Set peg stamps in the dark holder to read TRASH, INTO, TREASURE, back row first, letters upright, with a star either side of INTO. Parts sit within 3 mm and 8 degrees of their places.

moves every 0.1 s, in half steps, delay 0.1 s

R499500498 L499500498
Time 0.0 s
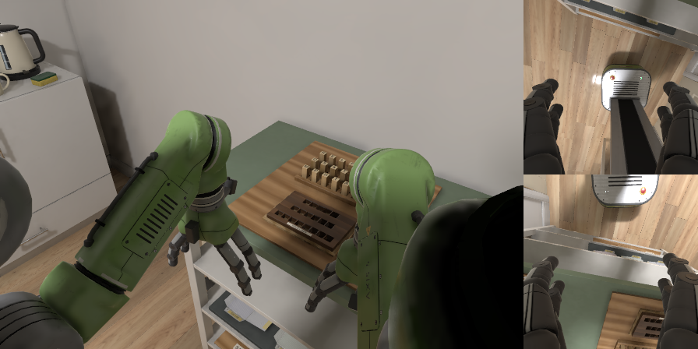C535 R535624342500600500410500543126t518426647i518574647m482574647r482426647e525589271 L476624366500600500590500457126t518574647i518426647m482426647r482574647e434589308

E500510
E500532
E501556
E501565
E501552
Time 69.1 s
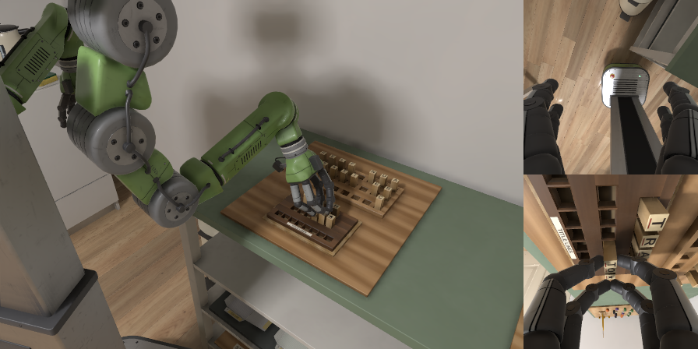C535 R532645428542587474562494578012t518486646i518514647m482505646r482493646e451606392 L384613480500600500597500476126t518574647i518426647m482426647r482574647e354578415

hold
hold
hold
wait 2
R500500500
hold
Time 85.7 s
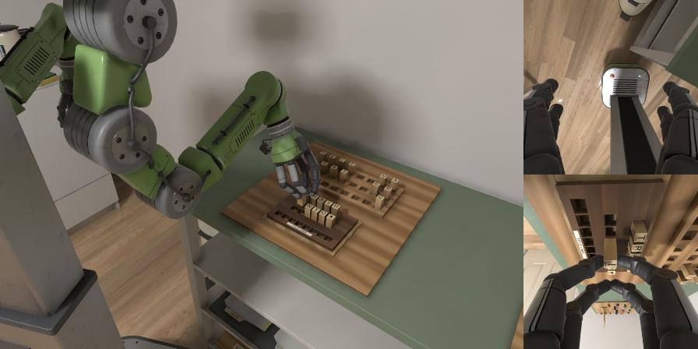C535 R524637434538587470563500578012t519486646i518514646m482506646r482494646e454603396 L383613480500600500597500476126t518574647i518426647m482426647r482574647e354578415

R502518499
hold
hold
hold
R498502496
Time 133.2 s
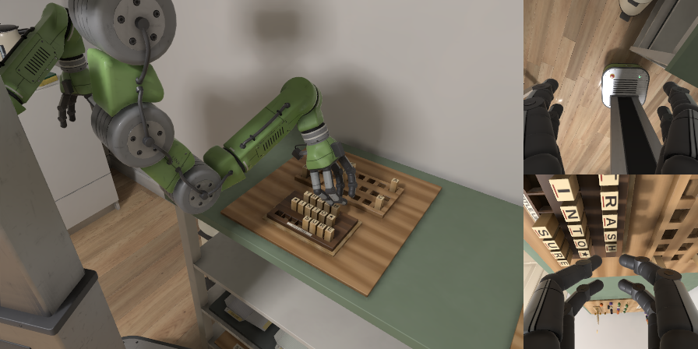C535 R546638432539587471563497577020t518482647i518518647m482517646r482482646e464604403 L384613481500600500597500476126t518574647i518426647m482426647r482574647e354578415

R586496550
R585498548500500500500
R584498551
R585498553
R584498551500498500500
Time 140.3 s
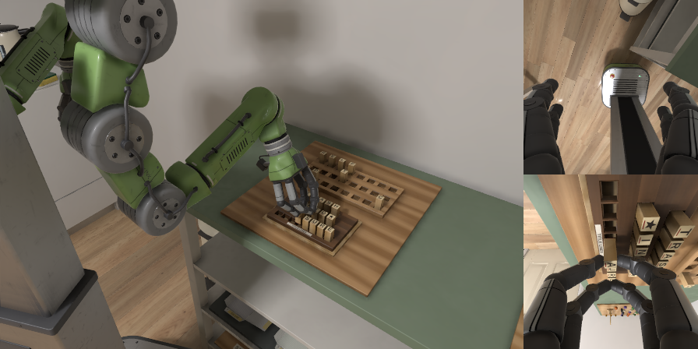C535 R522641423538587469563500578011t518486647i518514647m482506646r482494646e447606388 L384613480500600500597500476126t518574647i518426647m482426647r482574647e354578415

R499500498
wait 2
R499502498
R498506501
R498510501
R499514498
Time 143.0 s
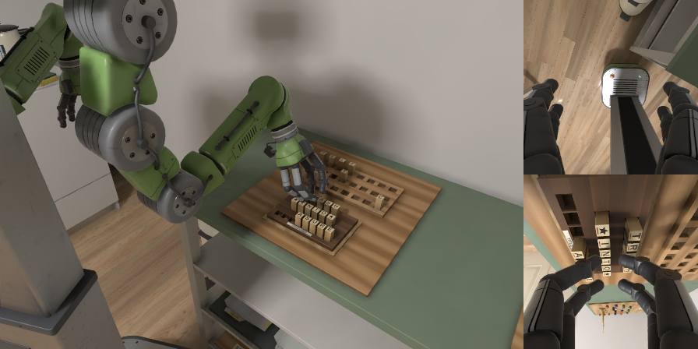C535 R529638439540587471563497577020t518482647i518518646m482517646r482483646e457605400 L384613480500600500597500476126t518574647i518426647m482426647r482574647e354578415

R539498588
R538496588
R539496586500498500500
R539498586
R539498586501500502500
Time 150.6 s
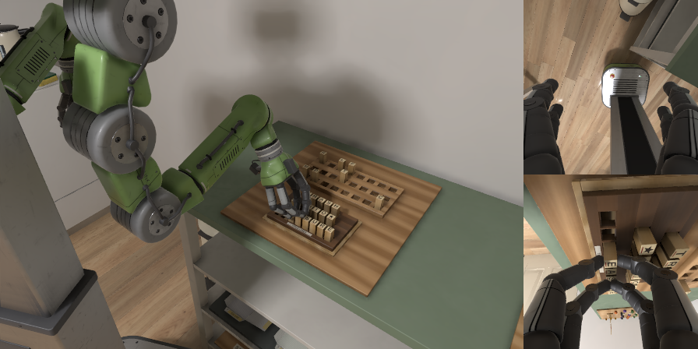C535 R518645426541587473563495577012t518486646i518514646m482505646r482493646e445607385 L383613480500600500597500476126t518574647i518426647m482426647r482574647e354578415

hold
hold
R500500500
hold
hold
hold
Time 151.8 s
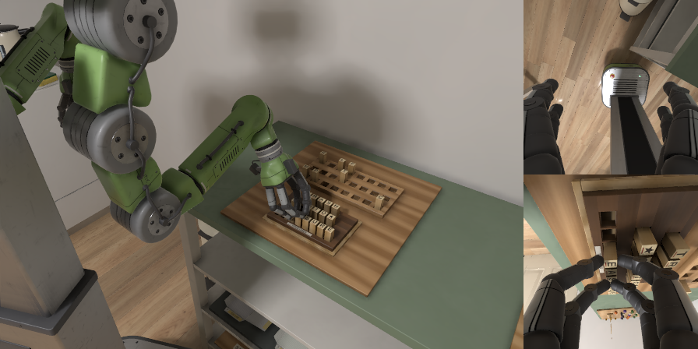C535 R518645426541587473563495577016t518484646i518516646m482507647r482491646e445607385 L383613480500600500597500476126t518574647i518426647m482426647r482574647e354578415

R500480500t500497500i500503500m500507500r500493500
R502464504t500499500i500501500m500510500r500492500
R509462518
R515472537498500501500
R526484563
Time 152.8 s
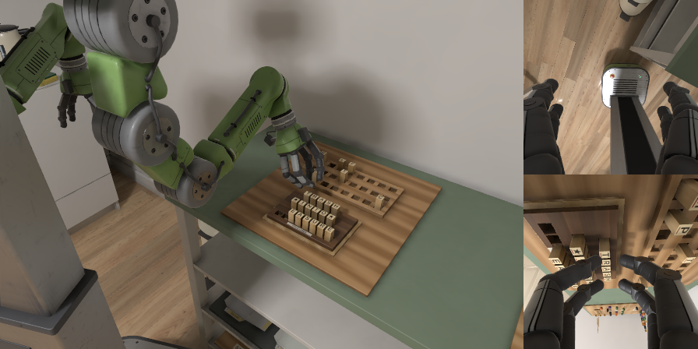C535 R528638450539587471563498577020t518482646i518518646m482518647r482482647e460605405 L384613481500600500597500476126t518574647i518426647m482426647r482574647e354578415

R535498587500498500500
R536498589500500500500
R536498589501500502500
R536498589501498502500
R537498591501498502500
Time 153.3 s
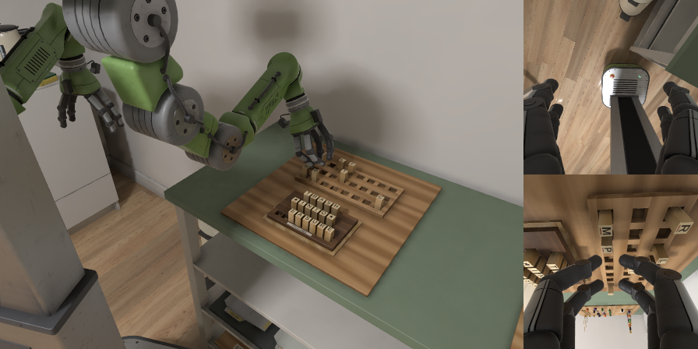C535 R538638475538587469563500577020t518482646i518518646m482518647r482482647e474595430 L384613481500600500597500476126t518574647i518426647m482426647r482574647e354578415

R535500587
R527506571
R520516550
R510524526
R502526508
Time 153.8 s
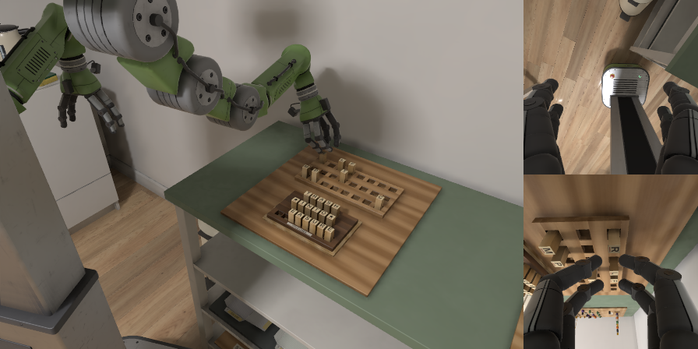C535 R545641492537587469563501577020t518482646i518518646m482518647r482482647e482583445 L384613481500600500597500476126t518574647i518426647m482426647r482574647e354578414

R497526499
R498520496
R499512498
R499504498500500500500
hold
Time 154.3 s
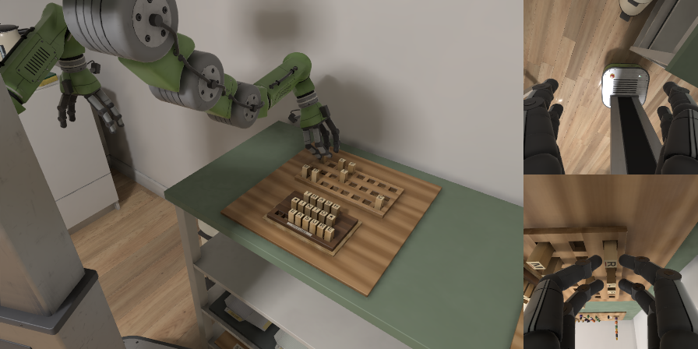C535 R545645492537588470563500578020t518482646i518518646m482518647r482482647e482584445 L384613480500600500597500476126t518574647i518426647m482426647r482574647e354578414

hold
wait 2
R496496497
hold
R498496496
R499496498
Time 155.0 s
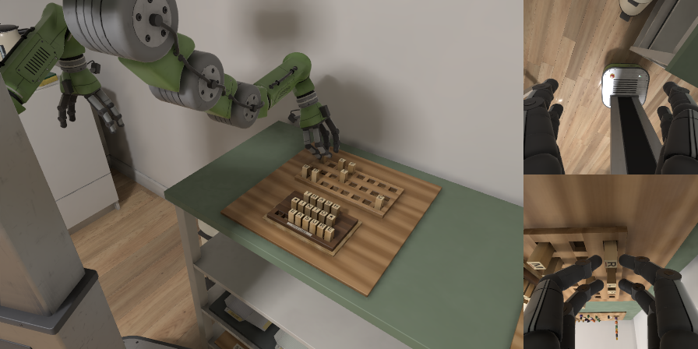C535 R545645492537588469563500578020t518482646i518518646m482518647r482482647e482584445 L384613480500600500597500476126t518574647i518426647m482426647r482574647e354578414

hold
hold
R499500498t500504501i500495500m500494500r500505500
hold
R499500498t500504500i500495500r500505500
Rt500501500i500498500m500494500r500505500
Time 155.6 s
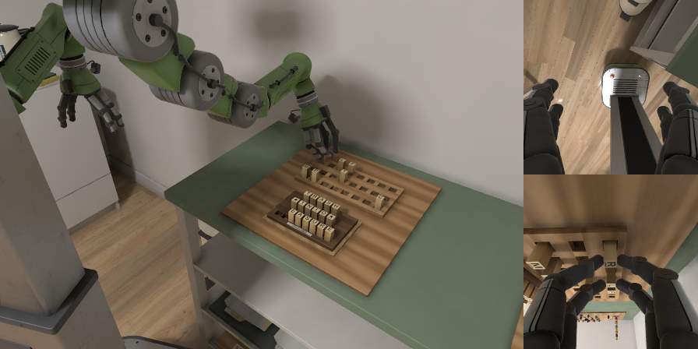C535 R545645492537588469563500578014t518485647i518515647m482513647r482487647e482583445 L384613480500600500597500476126t518574647i518426647m482426647r482574647e354578414

Ri500500499m500494500r500505500
Rm500494500r500505500
Rm500494500r500505500
Rt500502499m500498499r500503500
Rt500505498i500494498m500495497r500505497
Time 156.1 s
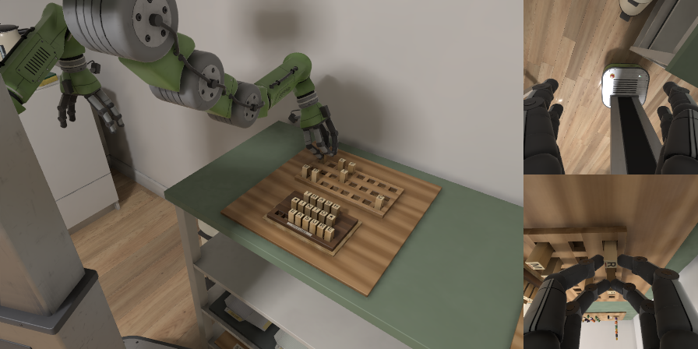C535 R545646492537588469563500578014t518485647i518516646m482506647r482492647e482583445 L384613480500600500597500476126t518574647i518426647m482426647r482574647e354578414

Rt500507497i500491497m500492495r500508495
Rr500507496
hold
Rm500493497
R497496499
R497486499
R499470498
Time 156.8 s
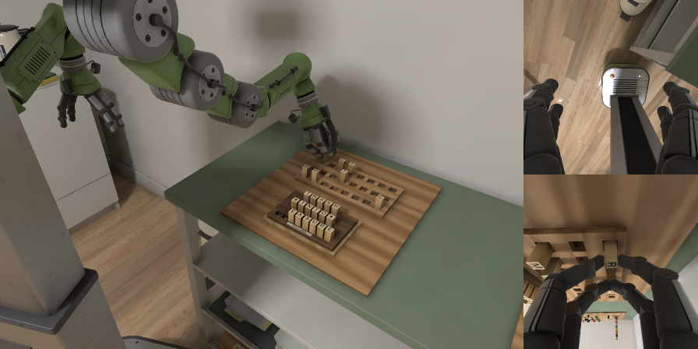C535 R545645492537588469563500578012t518487646i518515646m482505646r482493646e482583445 L384613480500600500597500476126t518574647i518426647m482426647r482574647e354578414

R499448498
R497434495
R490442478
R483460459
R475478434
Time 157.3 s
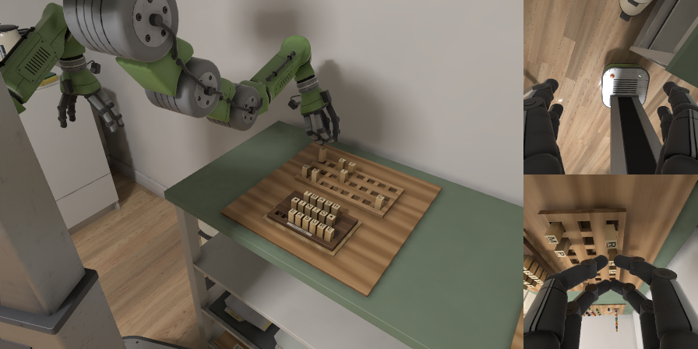C535 R544633490538588470563500578003t518491645i518510644m482505646r482493646e481584443 L384613481500600500597500476126t518574647i518426647m482426647r482574647e354578414

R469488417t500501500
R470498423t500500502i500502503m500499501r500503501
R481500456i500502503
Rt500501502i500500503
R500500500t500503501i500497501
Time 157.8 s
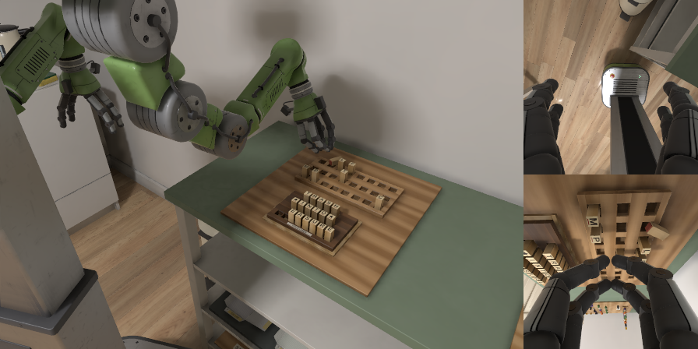C535 R538631475538588470563499578002t518492646i518509646m482507647r482493647e475594430 L383613480500600500597500476126t518574647i518426647m482426647r482574647e354578415

R500500500500500500500t500499500i500499500m500502499r500498499
R501500502504502503500t500493500i500506500m500508499r500492499
R503500507507506506500t500487500i500512500m500513499r500487499
R509504514513512509500t500484500i500517500m500517500r500483500
R512508521517516512500t500483500i500518500m500518500r500482500
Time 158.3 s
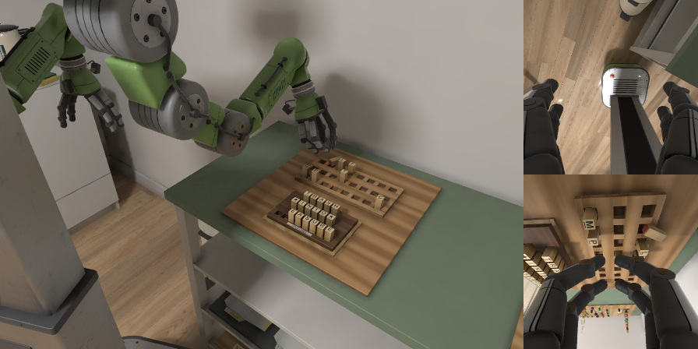C535 R539631477534590472565499576016t518484647i518515647m482515647r482485646e476593431 L384613480500600500597500476126t518574647i518426647m482426647r482574647e354578415

R516510525520518515500t500485500i500516500m500516500r500484500
R517510527521518517500
R516510525523518516500
R516510525523518516500
R516510524523518516500
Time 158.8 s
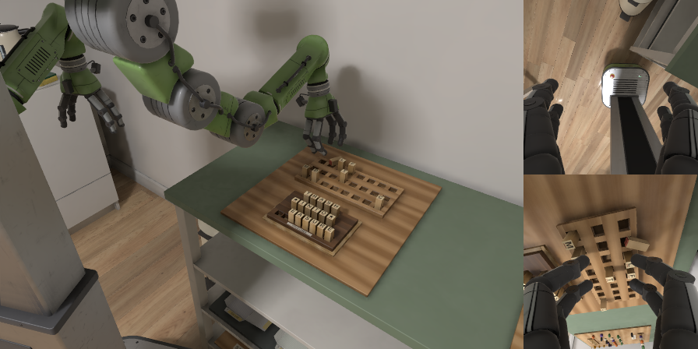C535 R544635485517598485578496563051t518466647i518534647m482534647r482466647e485588435 L384613481500600500597500476126t518574647i518426647m482426647r482574647e354578415

R516510524521518517500
R516512524520518515500
R516510525520518515500
R516510524523518516500
R516510524523518516500
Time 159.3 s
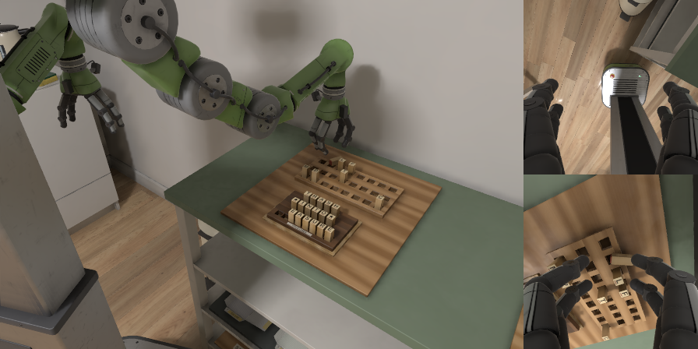C535 R548639492501600502587498549052t518466647i518534647m482534647r482466647e493584436 L384613481500600500597500476126t518574647i518426647m482426647r482574647e354578415

R516510519519516513500
R511506515515512508500
R505502506509506505500
hold
R497498499
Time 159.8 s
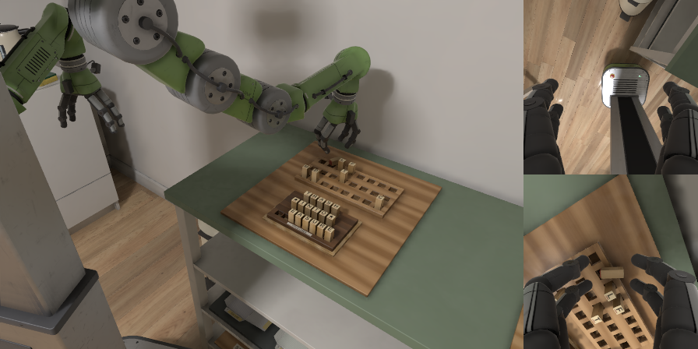C535 R550641496494599512591500540052t518466647i518534647m482534647r482466647e497581435 L384613480500600500597500476126t518574647i518426647m482426647r482574647e354578414

hold
hold
R497512499
R497532499500498500500
R497542499
R497536499
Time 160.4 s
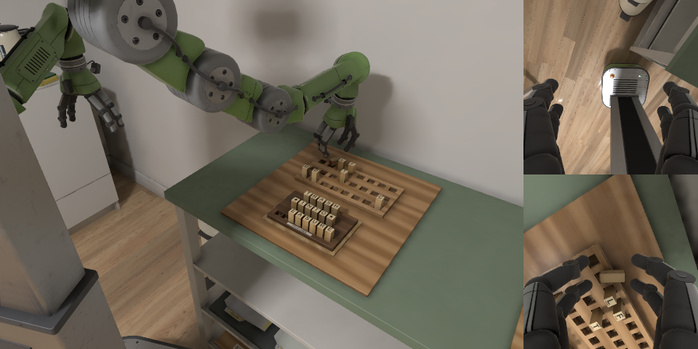C535 R550645496494599512591500541052t518466647i518534647m482534647r482466647e497581435 L384613480500600500597500476126t518574647i518426647m482426647r482574647e354578415

R497528499502500499500
R497522499
R499512498
hold
hold
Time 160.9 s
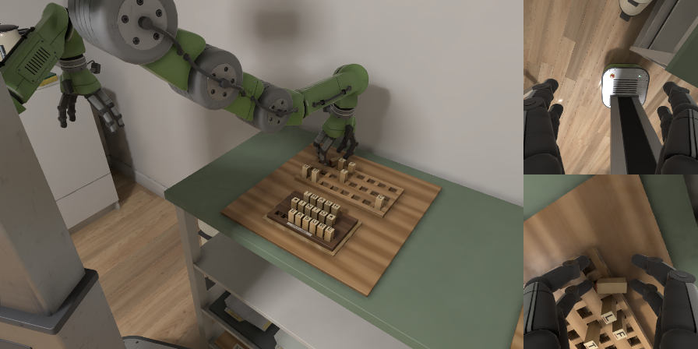C535 R550651496494599513591500541052t518466647i518534647m482534647r482466646e498581436 L384613480500600500597500476126t518574647i518426647m482426647r482574647e354578414

Rt500504500i500496500m500496500r500504500
R496496497t500505500i500495500m500495500r500505500
Rt500505500i500495500m500495500
Rt500506500i500494500m500495500r500505500
Rt500506500i500494500m500495500r500505500
Rt500506500i500494500m500495500r500505500
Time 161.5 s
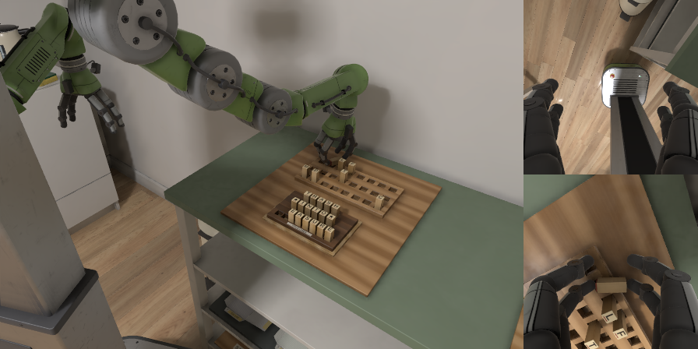C535 R550651496494599513591500541036t518474647i518526647m482528647r482472647e497581435 L384613480500600500597500476126t518574647i518426647m482426647r482574647e354578415

Rt500506500i500494500m500499500r500499500
Rt500506500i500494500r500499500
Rt500506500i500494500
Rt500506500i500494500
Rt500506500i500494500
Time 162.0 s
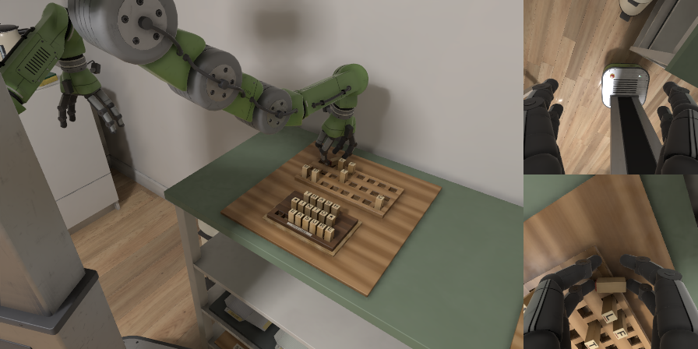C535 R550651496494599513591500541020t518483647i518519647m482528647r482471647e497581435 L384613480500600500597500476126t518574647i518426647m482426647r482574647e354578415

Rt500506500i500494500
Rt500506500i500494500
Rt500506500i500494500
Rt500506500i500494500
Rt500505500i500494500
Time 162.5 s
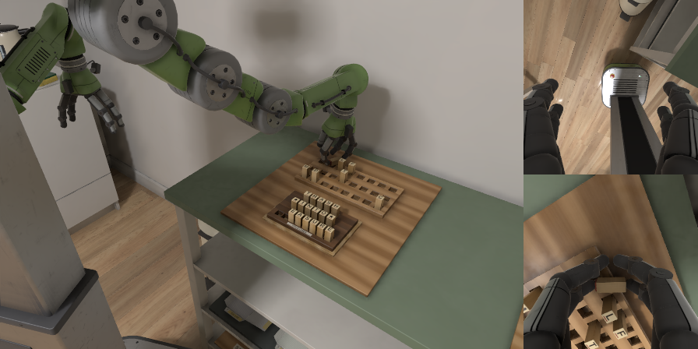C535 R550651496494599513591500541000t518493647i518509647m482528647r482471647e497581435 L384613480500600500597500476126t518574647i518426647m482426647r482574647e354578415

Rt500502499i500497498m500496499r500504499
Rt500504497i500492496m500490498r500510498
Ri500493496m500491498r500509498
Rt500502499i500496498m500494499r500505499
hold
hold
Rt500502499
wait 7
R497492499
R499484498
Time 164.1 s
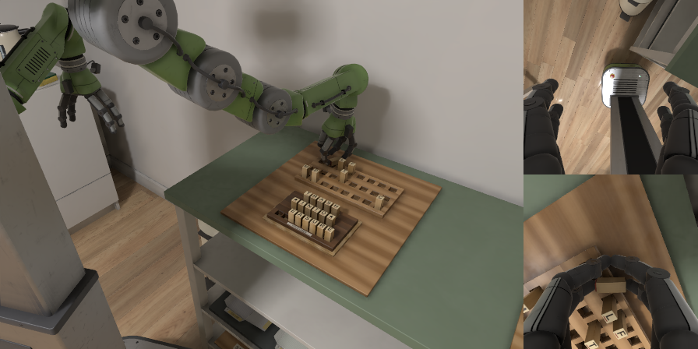C535 R550651496494599513591500541000t518494646i518507646m482526647r482472647e497581435 L384613480500600500597500476126t518574647i518426647m482426647r482574647e354578415

R499472498
R496462497500498500500
R490452498500492500500
R481448498500484500500
R472462498500472500500i500497499
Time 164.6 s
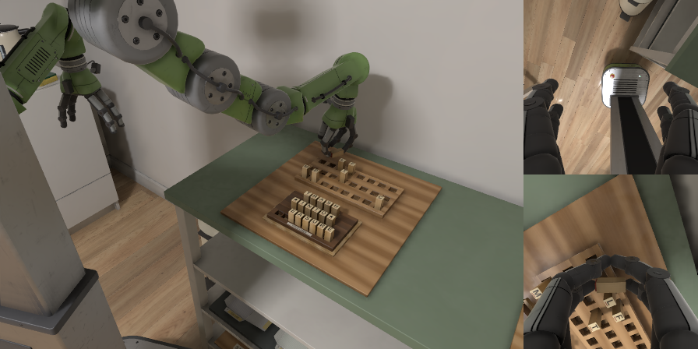C535 R550642496494599513589500545000t518494646i518507646m482526647r482472647e497582435 L384613480500600500597500476126t518574647i518426647m482426647r482574647e354578415

R465484497500464500500
R462498494498460501500
R463498493498460501500i500497498
R465498492500460500500i500496498
R464498490500460500500
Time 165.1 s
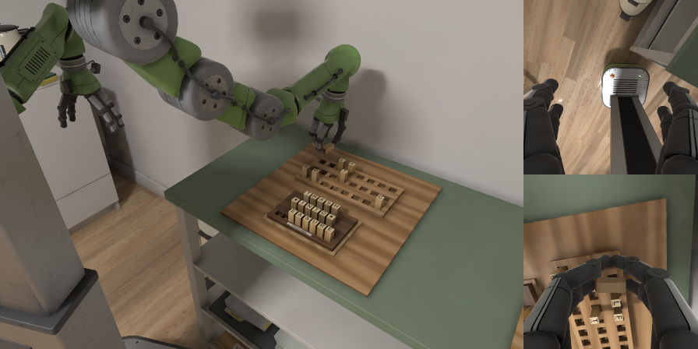C535 R541639495490599510568500573000t518494646i518507646m482526647r482472647e492585434 L384613481500600500597500476126t518574647i518426647m482426647r482574647e354578415

R464498489500460500500
R464498490500460500500
R466498489498460501500
R467498487498460501500
R467498487500460500500
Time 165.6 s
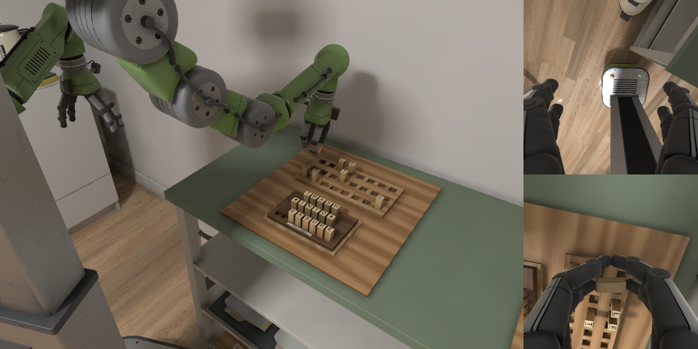C535 R533639492488599506541500591000t518494646i518507646m482526647r482472647e489588433 L384613480500600500597500476126t518574647i518426647m482426647r482574647e354578415

R468498484500460500500
R468498484500460500500
R470498483500462500500
R470500483498460501500
R470498483498460501500
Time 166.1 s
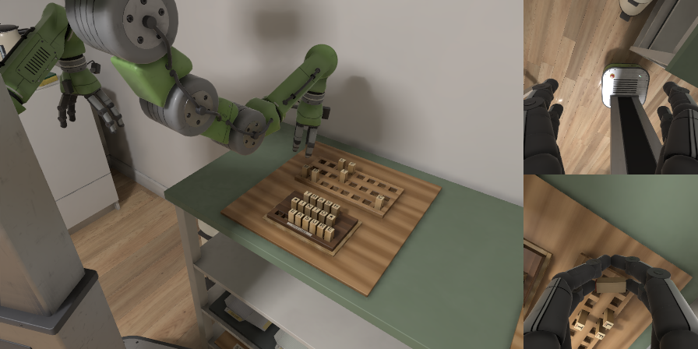C535 R525639489487599502508499600000t518494646i518507646m482526647r482472647e484591430 L384613480500600500597500476126t518574647i518426647m482426647r482574647e354578415

R471498481500460500500
R471498481500460500500
R472498478500460500500
R473498480498460501500
R474500477498460501500
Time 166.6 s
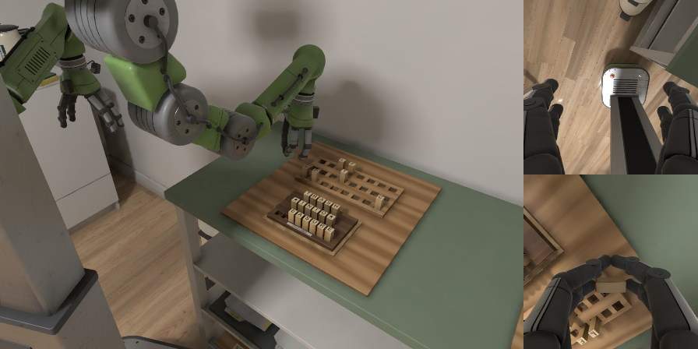C535 R518639484487599497472500596000t518494646i518507646m482526647r482472647e479593427 L384613480500600500597500476126t518574647i518426647m482426647r482574647e354578415

R474500479500460500500
R474500477500460500500
R475500476500460500500
R475504476500462500500
R477508475500462500500
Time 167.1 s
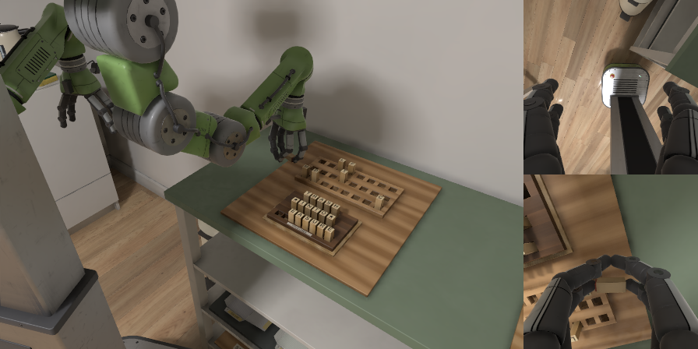C535 R512640478489599492440500580000t518494646i518507646m482526647r482472647e474593423 L384613480500600500597500476126t518574647i518426647m482426647r482574647e354578415

R477508475498460501500
R476508474498460501500
R476508474500460500500
R478506473500462500500
R483504479500468500500
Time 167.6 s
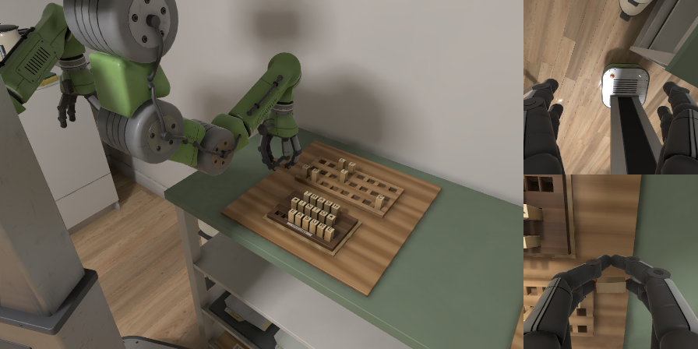C535 R506642471493599488415500552000t518494646i518507646m482526647r482472647e467595416 L384613481500600500597500476126t518574647i518426647m482426647r482574647e354578415

R488508484500476500500
R493526490
R496544495500496500500
R499546498
R500538500500500500500
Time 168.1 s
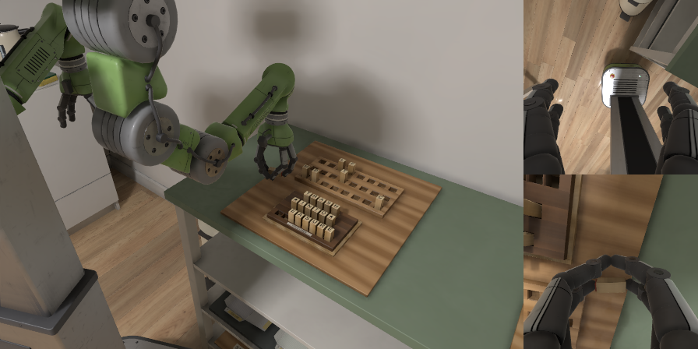C535 R504649469494599487409500542000t518494646i518507646m482526647r482472647e465597414 L383613480500600500597500476126t518574647i518426647m482426647r482574647e354578415

R499526498
R499516498
R499508498
hold
R499500498
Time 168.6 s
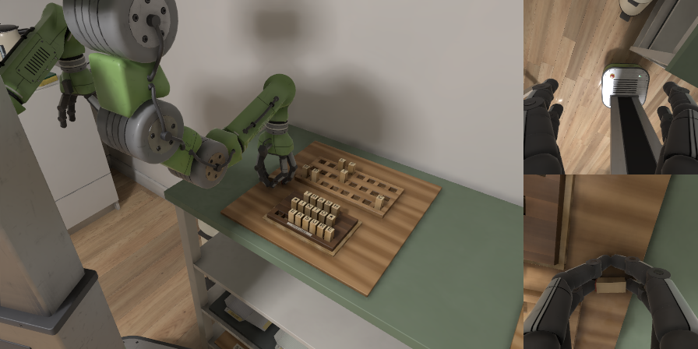C535 R505654469494599487409500542000t518494646i518507646m482526647r482472647e465600414 L384613480500600500597500476126t518574647i518426647m482426647r482574647e354578415

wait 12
Rt500497500i500502500m500497499r500503499
Rt500484501i500514501m500502500r500499500
Rt500475501i500524501m500507500r500495500
Rt500477500i500524501m500507500r500494500
Ri500516500
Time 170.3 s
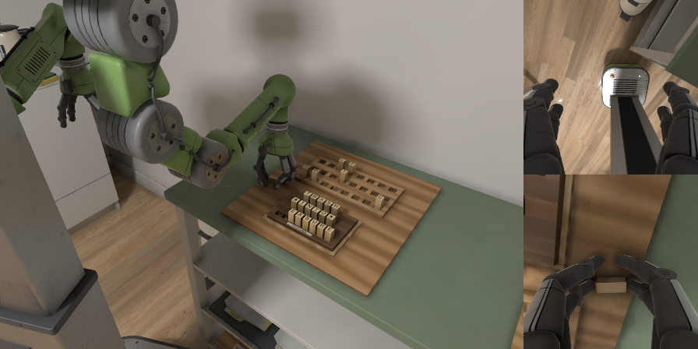C535 R505654469494599487409500542022t518480647i518518647m482529647r482470647e465600413 L384613480500600500597500476126t518574647i518426647m482426647r482574647e354578415

Rr500498500
hold
hold
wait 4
R497486499
R497470499
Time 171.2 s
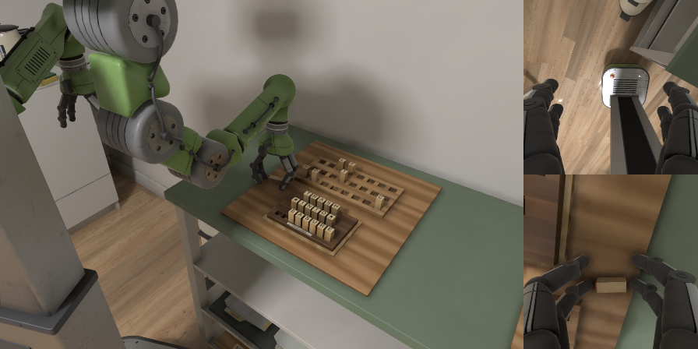C535 R505654469494599487409500542052t518466646i518534647m482534647r482466646e465600413 L384613480500600500597500476126t518574647i518426647m482426647r482574647e354578415

R499448498
R499434498
R499446498
R497474499
hold
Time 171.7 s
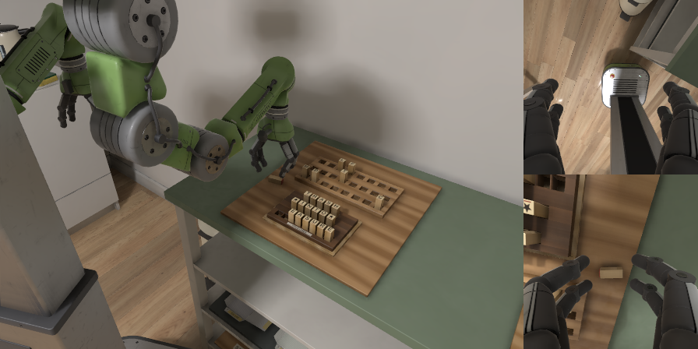C535 R504642469494599488409500542052t518466646i518534647m482534647r482466646e466595414 L383613480500600500597500476126t518574647i518426647m482426647r482574647e354578415

hold
hold
hold
hold
R501500497
hold
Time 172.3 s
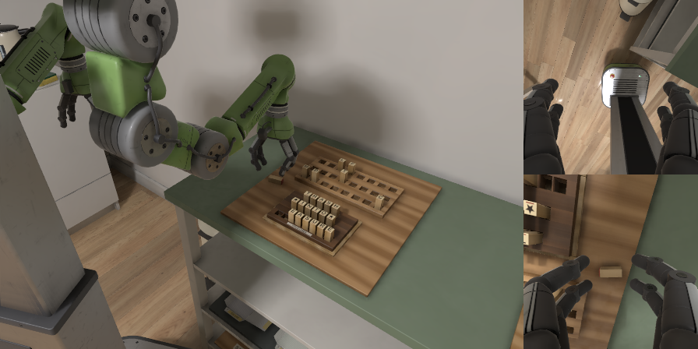C535 R504642469494599487409500542052t518466646i518534647m482534647r482466646e466595414 L384613481500600500597500476126t518574647i518426647m482426647r482574647e354578415

hold
hold
R500496500493486503500t500504500i500495500m500495500r500504500
R500496500486474504500t500510500i500490500m500490500r500510500
R501494502483466506500t500502500i500496499m500496499r500504500
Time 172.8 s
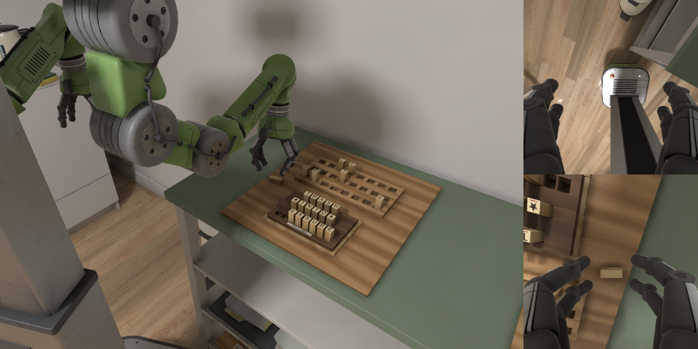C535 R505642469494598482406500534044t518470646i518530647m482530647r482470647e467592417 L384613480500600500597500476126t518574647i518426647m482426647r482574647e354578415

R501496502482466504500t500506499i500490498m500490498r500510498
R501494502484466503500t500503500i500496500m500496500r500503500
R501494502483466501500t500502500i500497500m500498500r500503500
R501494502483466501500t500506498i500492498m500492498r500508498
R499494503483466501500t500500501i500499500m500499500r500500501
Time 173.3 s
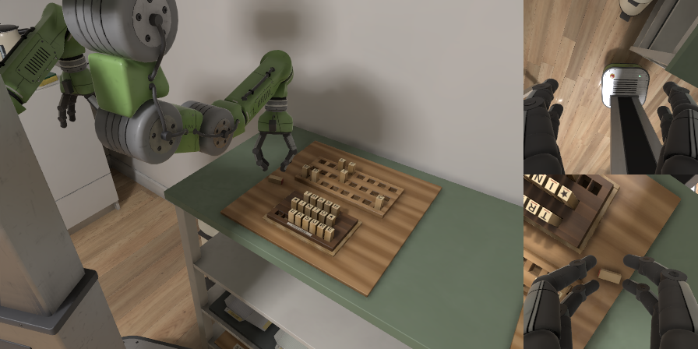C535 R505641470498595467400500507032t518475646i518523646m482523646r482476646e468586422 L384613481500600500597500476126t518574647i518426647m482426647r482574647e354578415

R497496504482466500500t500504499i500494499m500494499r500505499
R498496505483466497500t500499501i500503501m500503501r500497501
R497496504483468497500i500503501m500503501
R497494504483466497500r500497501
R497494504484466494500
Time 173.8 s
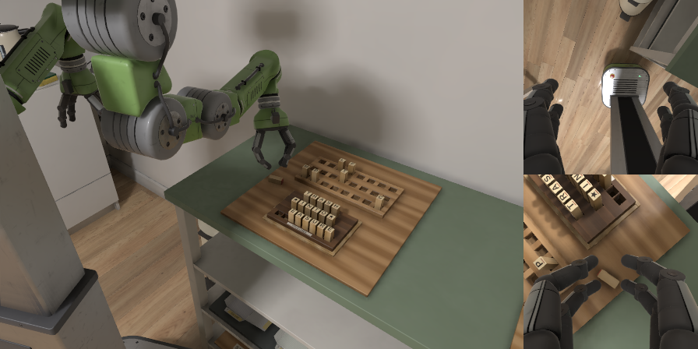C535 R506640471510588454402500478028t518477646i518522646m482522646r482478646e468581428 L384613481500600500597500476126t518574647i518426647m482426647r482574647e354578415

R497496504483466493500
R497498504483466493500
R495496504485466492500
R495496503485468492500
R495496503487468491500
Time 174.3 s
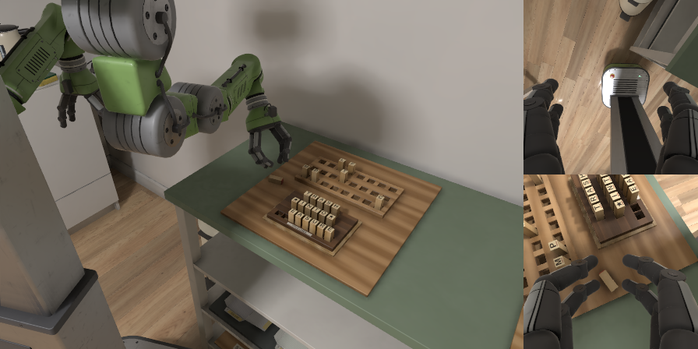C535 R506639472531580448414500450030t518477646i518523646m482523646r482477647e464580431 L383613481500600500597500476126t518574647i518426647m482426647r482574647e354578415

R495498503486466489500
R495498503488466488500
R495496503488466488500
R494496501488466488500
R494498501489466485500
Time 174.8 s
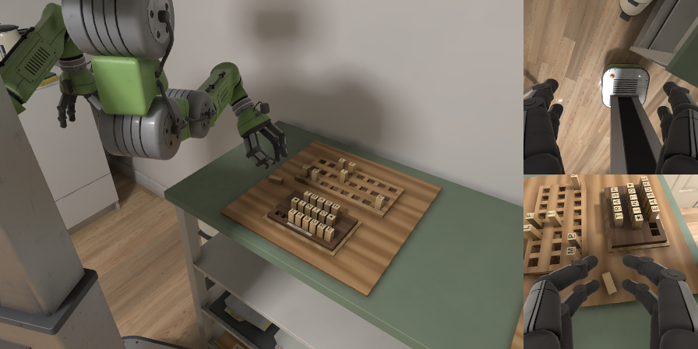C535 R505638473555569452435500424030t518477646i518523646m482523646r482477647e457582428 L383613480500600500597500476126t518574647i518426647m482426647r482574647e354578415

R494498501490466485500
R492498502490466485500
R494498501491470486500
R496498500496480491500
Re497462504
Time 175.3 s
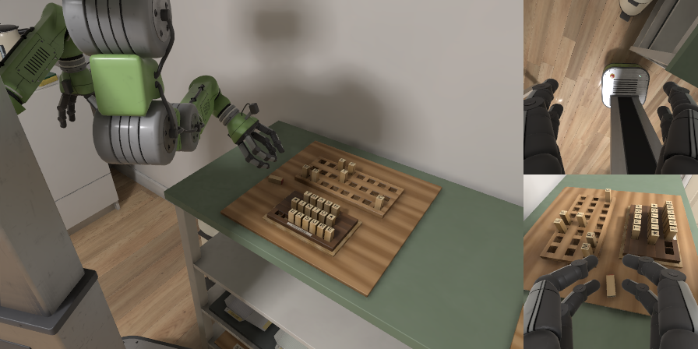C535 R504638474573558465457500410030t518477646i518523646m482523646r482477647e453586421 L383613480500600500597500476126t518574647i518426647m482426647r482574647e354578415

R500498500499498498500
hold
hold
R502534495t500502500i500498500m500498500r500502500
R504566494t500503499i500496499m500496499r500505499
